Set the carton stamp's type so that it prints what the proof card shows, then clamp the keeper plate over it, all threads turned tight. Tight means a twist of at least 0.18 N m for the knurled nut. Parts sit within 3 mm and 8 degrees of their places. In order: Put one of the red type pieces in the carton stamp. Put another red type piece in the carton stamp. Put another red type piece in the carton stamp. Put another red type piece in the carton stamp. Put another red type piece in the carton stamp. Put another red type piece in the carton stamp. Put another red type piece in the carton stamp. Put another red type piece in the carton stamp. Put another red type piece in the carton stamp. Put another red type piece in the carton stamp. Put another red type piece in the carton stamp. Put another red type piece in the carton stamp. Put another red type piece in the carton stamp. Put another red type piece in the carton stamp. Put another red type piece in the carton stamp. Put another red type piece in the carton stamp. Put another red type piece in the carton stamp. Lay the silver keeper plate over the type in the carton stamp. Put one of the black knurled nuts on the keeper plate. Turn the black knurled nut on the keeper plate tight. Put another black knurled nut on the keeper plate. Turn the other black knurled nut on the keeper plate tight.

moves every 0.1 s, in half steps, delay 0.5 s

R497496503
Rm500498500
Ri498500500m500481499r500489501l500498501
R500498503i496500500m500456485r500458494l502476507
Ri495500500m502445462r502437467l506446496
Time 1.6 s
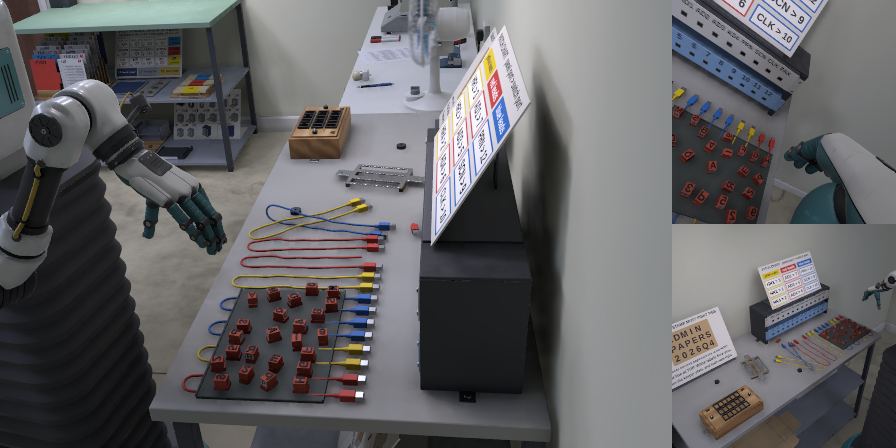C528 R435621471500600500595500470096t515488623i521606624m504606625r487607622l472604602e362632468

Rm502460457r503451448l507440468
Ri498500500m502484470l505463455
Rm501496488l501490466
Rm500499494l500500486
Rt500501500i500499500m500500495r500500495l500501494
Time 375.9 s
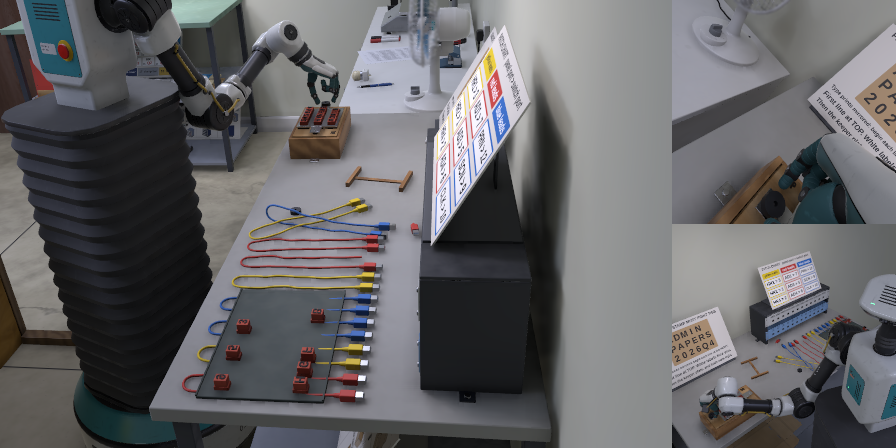C528 R483659731500600500597500524018t514524624i515570625m507544570r490541561l478540556e410641671

R498498499502404501500r500500502
R498500499502420501500r500500502
R497502500500440503500
R497502500500468503500
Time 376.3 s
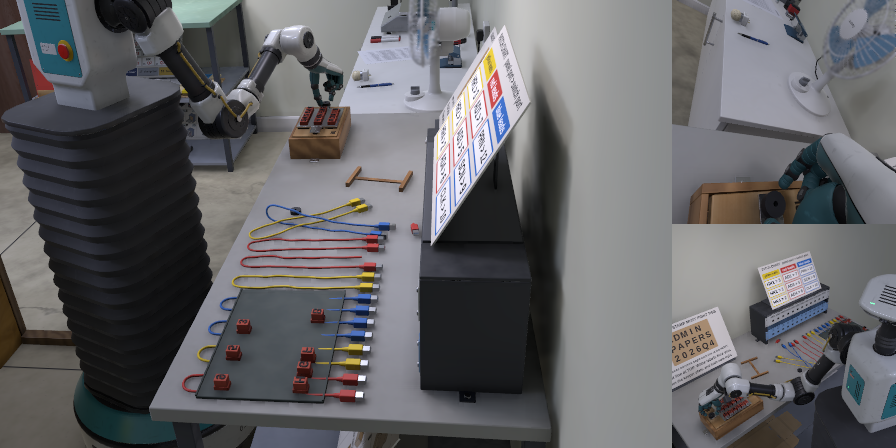C528 R483659731500600500559500581018t515523624i515570625m507544573r490541563l479539559e421642657

R498498499500488500500
R497496497500498500500
hold
hold
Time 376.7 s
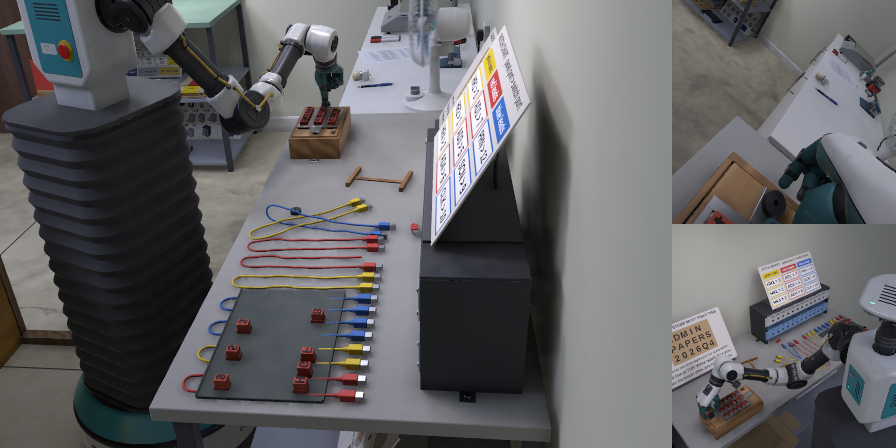C528 R483659731500600500497500600019t515523624i515570625m507544574r490540566l479539559e437635649

Rt500504500i499497500
R497498500
Ri500497500
R496498499500502500500t500503500i500496500
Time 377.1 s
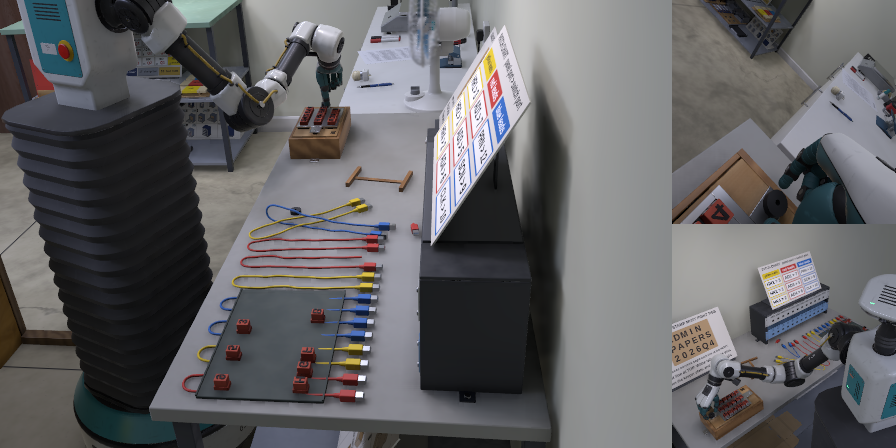C528 R483660731500600500491500600019t515523624i515570625m507544574r490540566l479539559e438634649

Rt500503500
R498496499500504500500t500503500i500497500
R498496499500520500500t500501500i500501500
R497496500500542500500t501505499i501494499m500500499r500500499
R496498499500570500500t501512497i502487497m500500497r500500497l500500498
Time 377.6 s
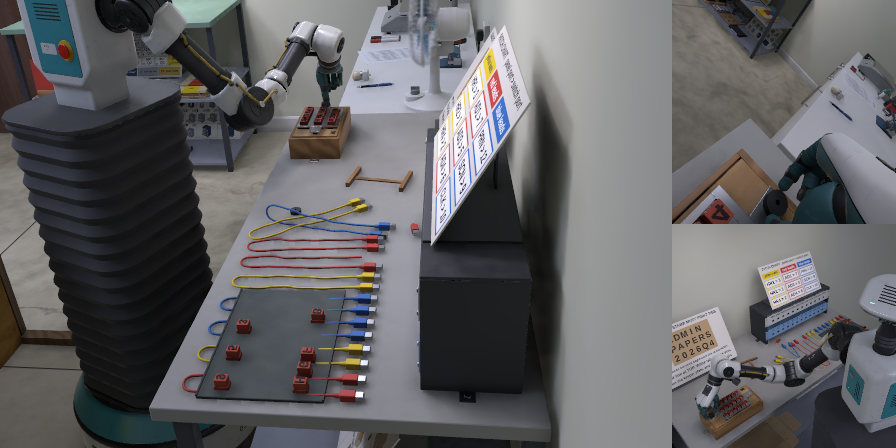C528 R483660731500600500491500600014t515527624i515568625m507544574r490540566l479539559e438634649

R497496500498590499500t502517495i503482494l501500497
R496498499498600499500m500500497r500500497
R496498499498602499500t503517494i502482494m500500497r500500497l501501497
R496498499498584499500i502483495m500500497r500500497
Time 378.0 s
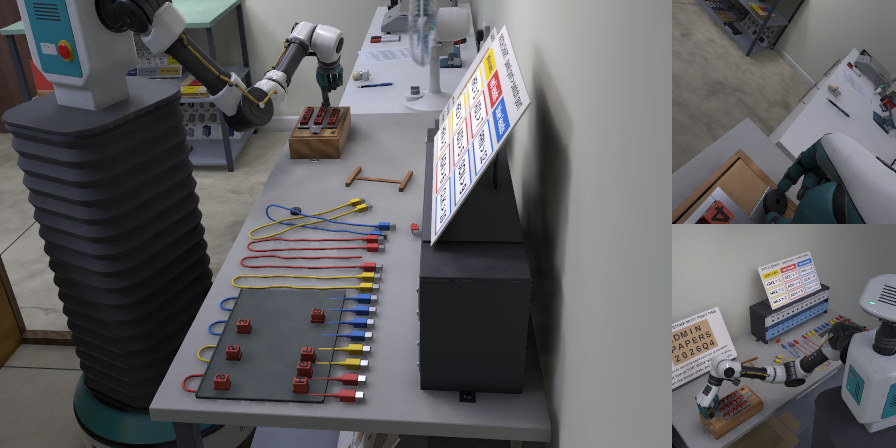C528 R483660730500600500497500600011t515529624i515566625m507544574r490540566l479539559e437635649

R497498500498566499500t504517495m500500497r500500497l500500498
R498498499498558499500t504512497i502487496m500500497r500501497l500500498
R497500497498556499500t505506499i501493498m500500497
R497500497498556499500t505505499i500495498m500500499r500501499l500501499
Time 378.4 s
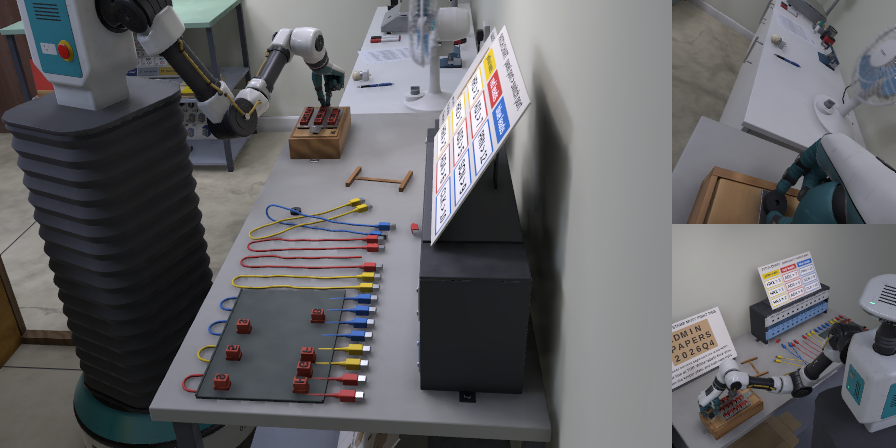C528 R483659731500600501559500581008t513531624i516564625m507544570r490540563l479539557e421643656

R496500499500556500500m500500501r500501501l500501501
R497500500499558502500
R497500500499558502500m500500502r500500502l500500502
R498498499498558499500
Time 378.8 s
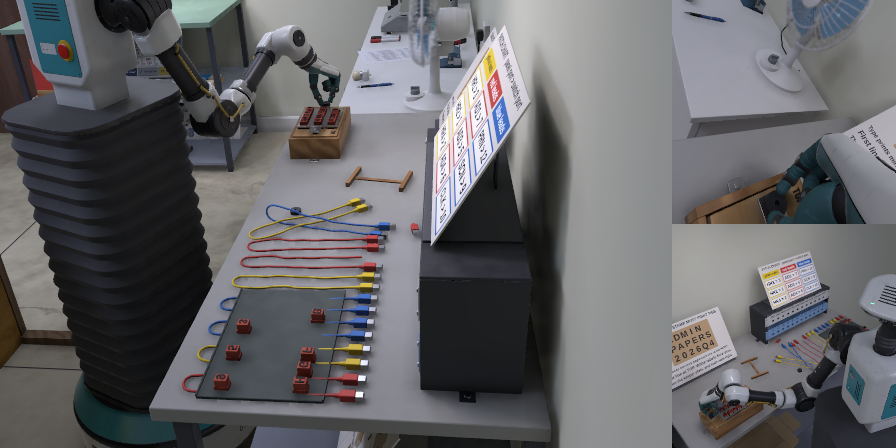C528 R483659731500600501590500544008t513531624i516563625m507544566r490541559l479540554e413643665

R497500500498558499500
R497500503500558500500t506507499m499500501
R497500503500556500500
R497500503499556502500i500496500
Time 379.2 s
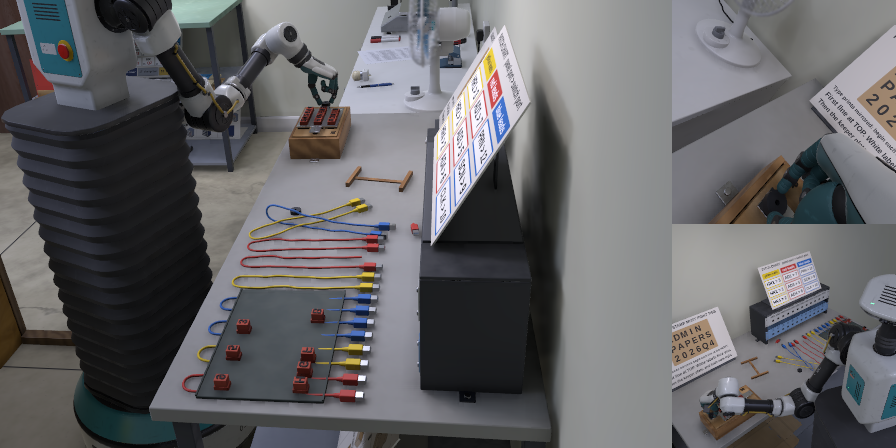C528 R483659731500600501600500507009t513530624i516564625m507544567r490542560l478541554e410640673

R499500504499554502500m500500501
R499500502499536502500
hold
hold
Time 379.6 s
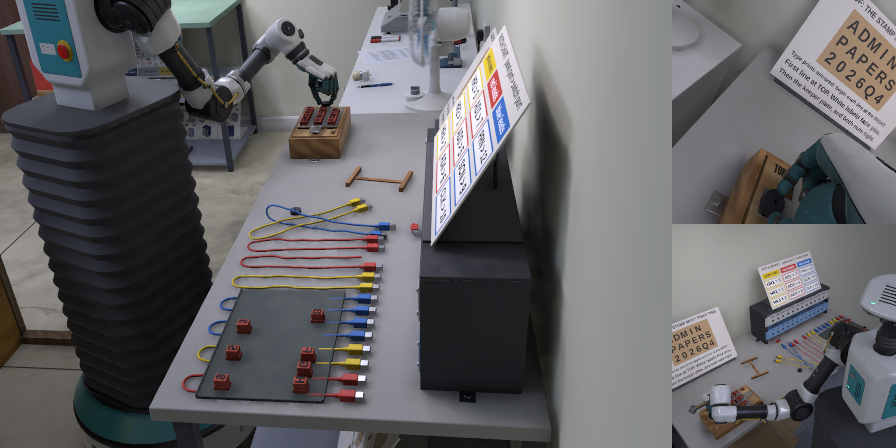C528 R483659730501600500596499472008t511530624i515563624m507544568r490541561l478540555e410637679

hold
R498498499t503503499i500497499
R497496500t499500500i500501500
Rt500498500i500503500
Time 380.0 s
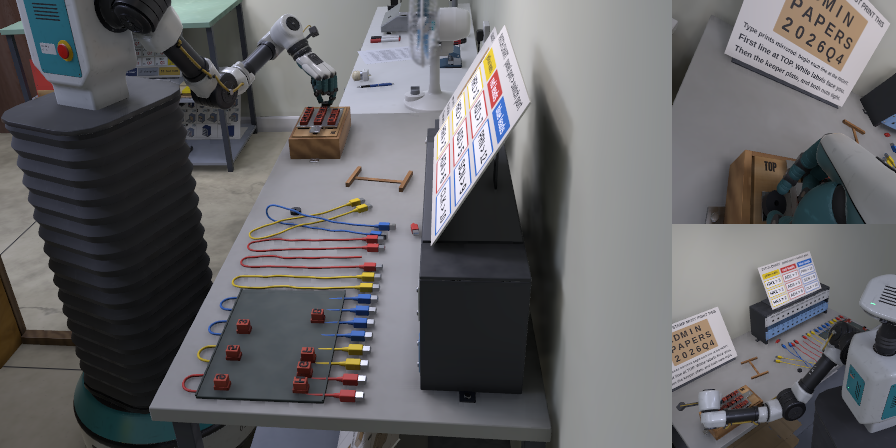C528 R483659731501600500580499440007t513531624i515564625m506544569r490541561l478540555e413631686

R497496500500496500500t500496500i500505500
R497496497500480500500t501493500i500506500m500500501r500500501l500500501
R497496497500462500500t502494500m500500502r500499503l500499502
R497498497500438500500m500499503l501499503
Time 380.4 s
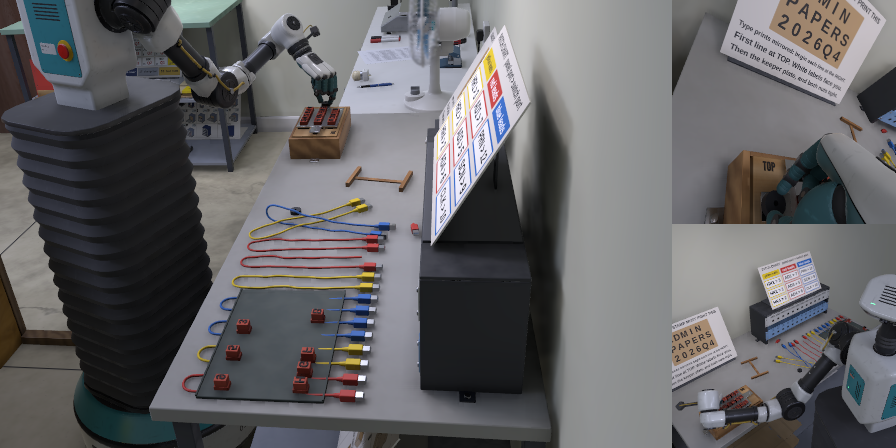C528 R483659730501600500580499440007t514531624i515563625m506544569r490541561l478540555e413631686

R497496500500420500500m500499503r500499503l501499503
R498496499501412498500m500500502l500500502
R498496499501410498500m500501502r500500502l500500501
R498498499500408500500
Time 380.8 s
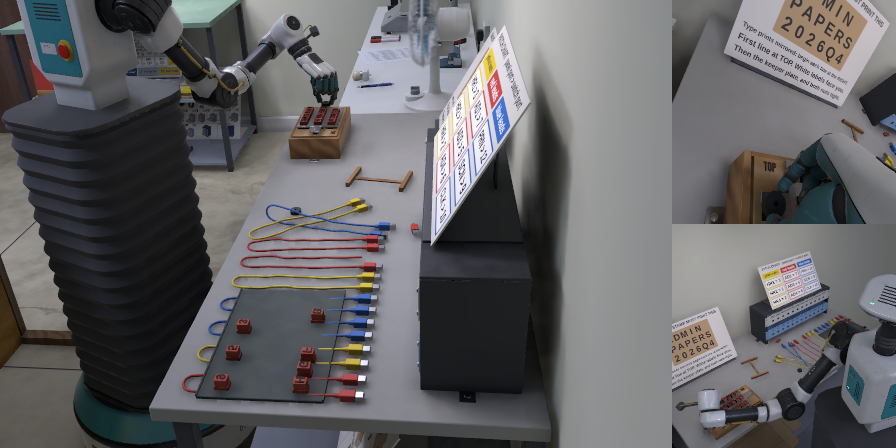C528 R483659731500600499583500444014t513527624i515568625m506544569r490541561l478540555e412632685

R497496500500412500500
R497498500503426500500
R497502500503446500500
R497502500500470500500
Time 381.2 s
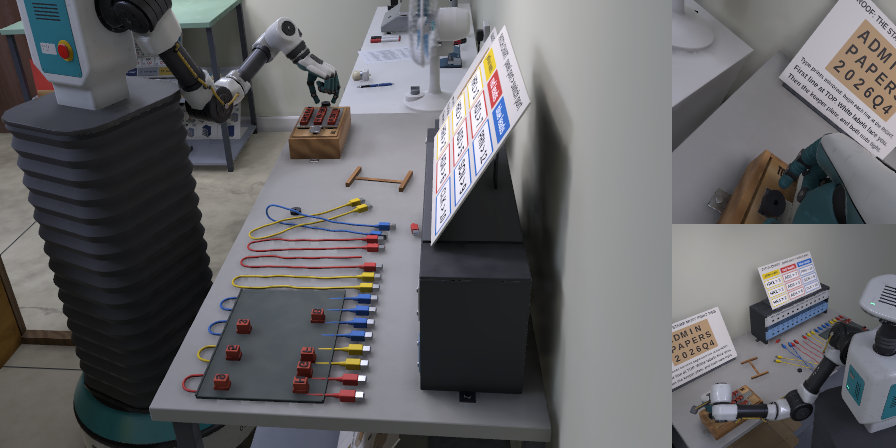C528 R483659730500600500600500500019t515523624i515571625m506543573r490540565l479539559e410641672

hold
R497498500
hold
hold
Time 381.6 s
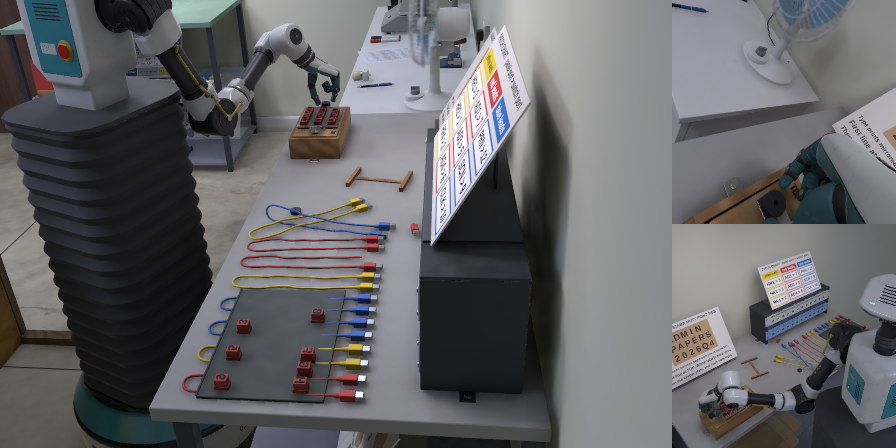C528 R483659731500600500587500550019t515523624i515571625m506544574r490540566l479539559e414643663

hold
Rt500504500i500496500
hold
R497496500500502500500i500496500
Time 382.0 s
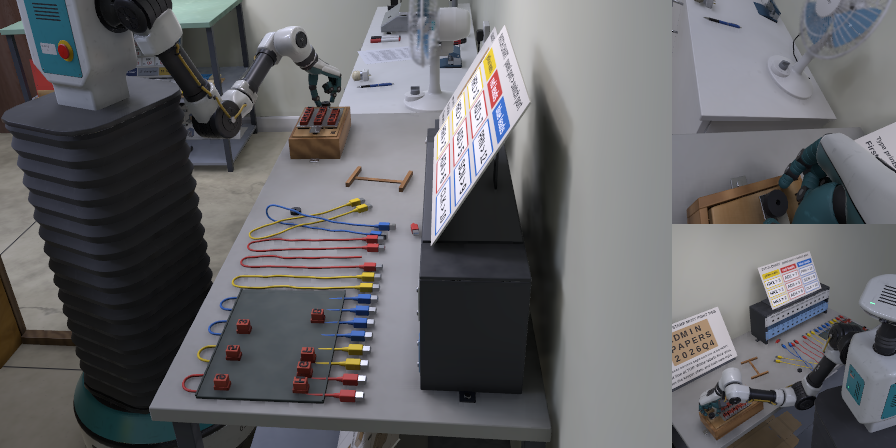C528 R483660731500600500579500561019t515523624i515571625m506544574r490540566l479539559e416643660

Rt500503500i500495500
hold
R497496497500504500500t500503500i500498500
R497498497500524500500t500501500i500496499
R497498500500544500500t500508498i501489497m500500498r500500498l500500499
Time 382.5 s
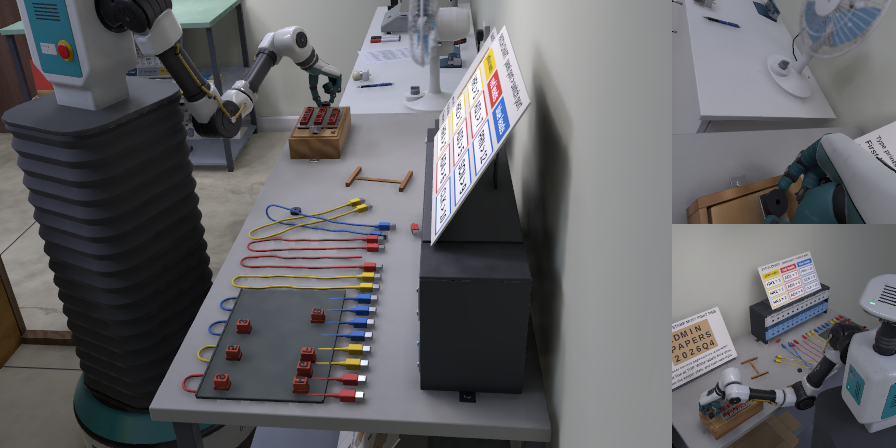C528 R483660730500600500580500560014t515527624i516567625m506544574r490540566l479539559e416643660

R496496502500556500500t501515496i502483495m500500497r500500497l501500497
R497496500500556500500t502516495i503482494m500500497
R496496499498558499500t504517495i503482494m500500497r500500497l501501497
R497496497498558499500m500500497r500500497
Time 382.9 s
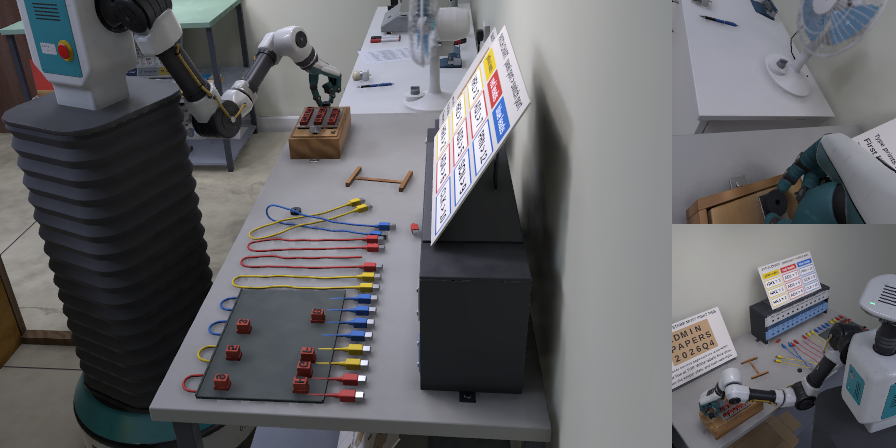C528 R483660730500600500582500558011t515528624i515566626m506544574r490540566l479539559e416643660

R497496497500558500500t507517495m500500497l500500498
R497498497500558500500t509517495m500500497r499500497l500500498
R497498497498558499500
R495498496498554499500t510517495m500500497r500501497l500501498
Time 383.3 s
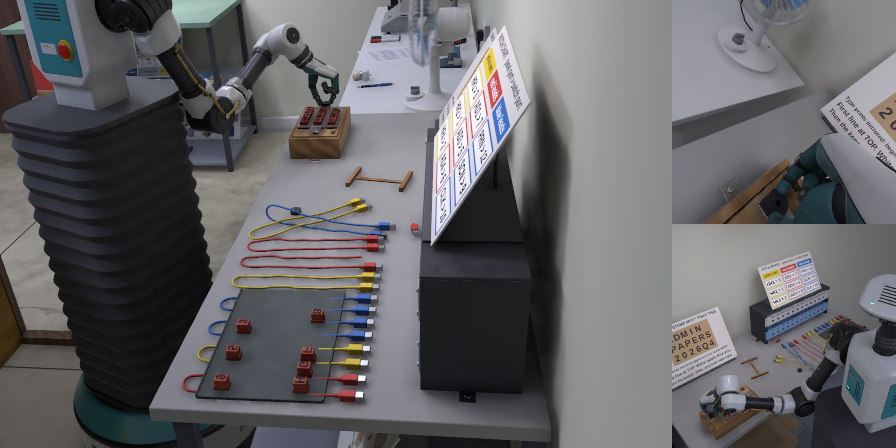C528 R483660731500600500597500524008t512530624i516563625m506544571r491540563l479539557e411642668

R495496496500536500500
R495498496500516500500t512517495m500500497l500501498
Rm500501498r499501499
R496504499t503508498i501490497
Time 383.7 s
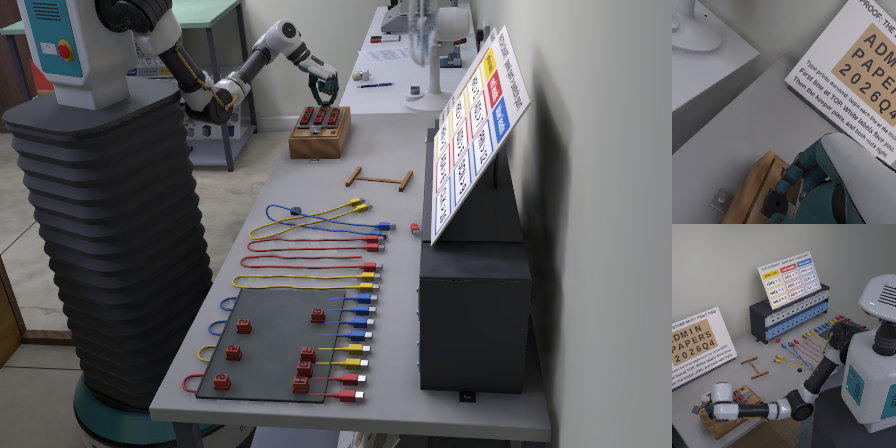C528 R483660731500600500599500484008t510530623i517563625m506544567r490540559l479540554e409639676

Rt502510497i501489496m500501500r499502500
R496506502499512502500
R494506500499534502500t502512496i501487495r500501500
R494506500499538502500
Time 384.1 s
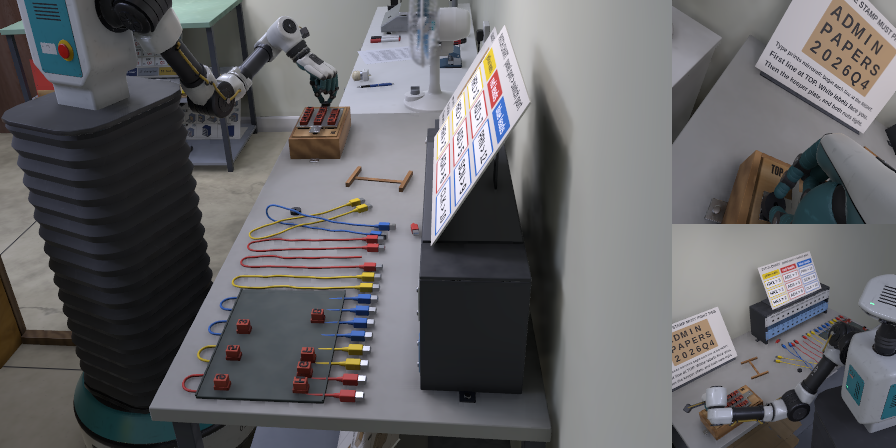C528 R483659730501600500593499463001t514535622i517558624m507544564r490541557l478541552e410636681

R496506499500524503500
hold
hold
R493502499499498502500r500500499
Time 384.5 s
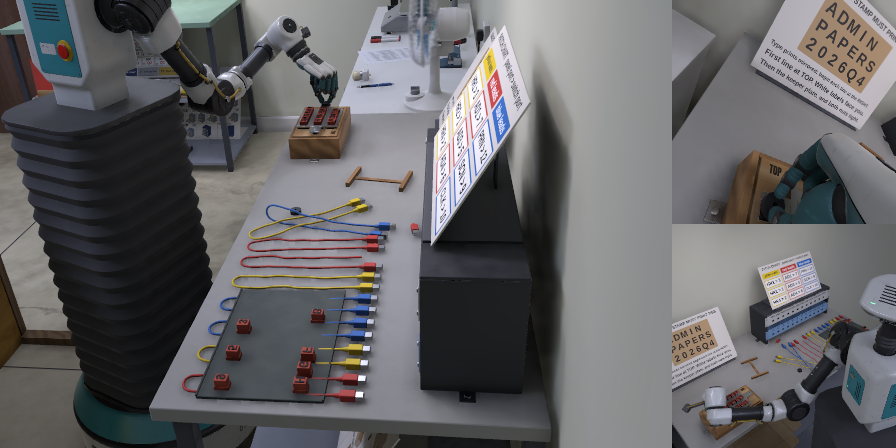C528 R483659730501600500589499454001t512535623i517558624m507545563r490543557l478541551e411634683

R494498500t505507498i501494498m500500502r500499501l500500501
Rt505496500i500505500m500497505r500499504l500499503
R494498500500496503500t504489502i499512502m500499509r500498508l500499505
R496498499502482501500t503487502i498513502l500499504
